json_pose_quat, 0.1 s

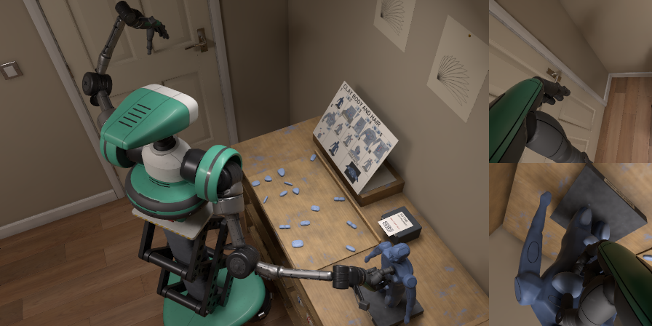R 57 -812 243, 74 -67 1, 2 1 -100, 17, tips 17 24 106, 17 68 107, 6 45 62, -10 42 56, -22 41 51. L 431 307 629, 0 0 -100, -100 0 0, 96, tips 15 12 123, 21 -106 124, 4 -106 125, -13 -107 122, -28 -104 102. Base. Camera -757 -822 1633, 56 37 -74, 47 -88 -9
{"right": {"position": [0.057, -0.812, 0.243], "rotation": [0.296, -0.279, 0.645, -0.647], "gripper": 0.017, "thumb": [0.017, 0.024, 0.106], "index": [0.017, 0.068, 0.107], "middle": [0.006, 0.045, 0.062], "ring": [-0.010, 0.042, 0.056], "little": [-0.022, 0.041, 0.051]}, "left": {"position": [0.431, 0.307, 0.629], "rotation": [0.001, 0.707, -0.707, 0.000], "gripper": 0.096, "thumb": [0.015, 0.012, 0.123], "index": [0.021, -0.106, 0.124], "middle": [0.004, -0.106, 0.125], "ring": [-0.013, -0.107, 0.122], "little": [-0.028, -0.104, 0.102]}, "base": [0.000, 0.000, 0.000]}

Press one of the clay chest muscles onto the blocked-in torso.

{"right": {"position": [0.060, -0.815, 0.243], "rotation": [0.296, -0.280, 0.644, -0.647], "gripper": 0.002, "thumb": [0.017, 0.029, 0.105], "index": [0.018, 0.062, 0.105], "middle": [0.007, 0.045, 0.063], "ring": [-0.010, 0.043, 0.056], "little": [-0.021, 0.041, 0.052]}, "left": {"position": [0.431, 0.306, 0.629], "rotation": [0.000, 0.707, -0.707, 0.000]}}
